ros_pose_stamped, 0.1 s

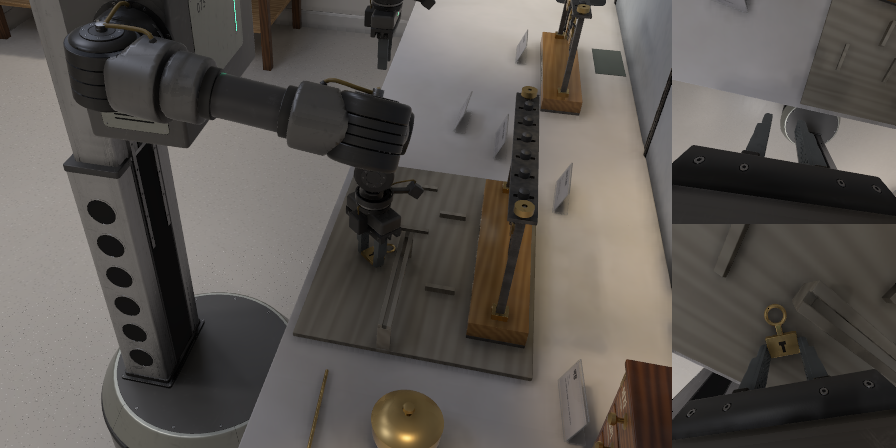R 428 -64 763, 0 0 -100, 74 -67 0, 39. L 374 329 981, 0 0 -100, -1 -100 0, 33. Base. Camera 578 -1038 1647, -17 75 -64, 97 23 1
right_pose: {position: {x: 0.4276, y: -0.0637, z: 0.7633}, orientation: {x: -0.915, y: -0.405, z: 0.001, w: 0.001}}
right_gripper: {position: 0.0391}
left_pose: {position: {x: 0.3744, y: 0.3291, z: 0.9813}, orientation: {x: -1.000, y: 0.005, z: 0.000, w: 0.001}}
left_gripper: {position: 0.0327}
base: {forward: 0.0000, left: 0.0000, turn_left: 0.000}

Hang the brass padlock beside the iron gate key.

right_pose: {position: {x: 0.4187, y: -0.0631, z: 0.7633}, orientation: {x: -0.915, y: -0.404, z: 0.001, w: 0.002}}
right_gripper: {position: 0.0292}
left_pose: {position: {x: 0.3743, y: 0.3289, z: 0.9814}, orientation: {x: -1.000, y: 0.005, z: 0.000, w: 0.001}}
base: {forward: 0.0001, left: 0.0000, turn_left: 0.000}
